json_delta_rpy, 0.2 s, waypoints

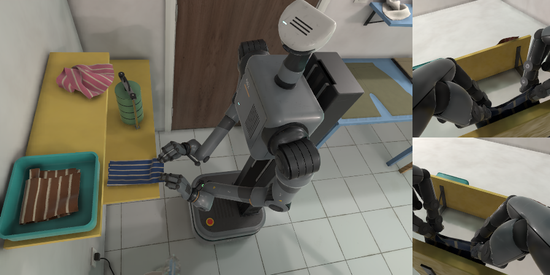R 417 -49 19, 88 46 -6, 7 0 100, 0, tips 16 37 124, 24 50 125, 6 47 124, -14 43 56. L 418 37 20, 90 -44 -7, -8 0 -100, 0, tips 16 -39 124, 24 -51 125, 6 -50 125, -14 -43 56. Base. Camera 456 503 1026, -21 -53 -82, -97 18 14

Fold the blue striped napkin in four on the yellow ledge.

{"right": {"position": {"x": 4.9, "y": -0.4, "z": 9.0}, "rotation": {"roll": -0.2, "pitch": 4.0, "yaw": 0.0}, "thumb": {"thumb_x": 4.4, "thumb_y": 31.4, "thumb_z": -14.7}, "index": {"index_x": -0.9, "index_y": -17.3, "index_z": -7.9}, "middle": {"middle_x": 0.0, "middle_y": -14.2, "middle_z": -8.8}, "ring": {"ring_x": 0.1, "ring_y": -0.1, "ring_z": 0.2}}, "left": {"position": {"x": 4.9, "y": -0.4, "z": 9.0}, "rotation": {"roll": -0.2, "pitch": 4.0, "yaw": 0.0}, "thumb": {"thumb_x": 5.3, "thumb_y": -33.1, "thumb_z": -15.9}, "index": {"index_x": -1.9, "index_y": 17.8, "index_z": -7.7}, "middle": {"middle_x": 0.0, "middle_y": 14.8, "middle_z": -8.9}, "ring": {"ring_x": 0.1, "ring_y": 0.1, "ring_z": 0.1}}}
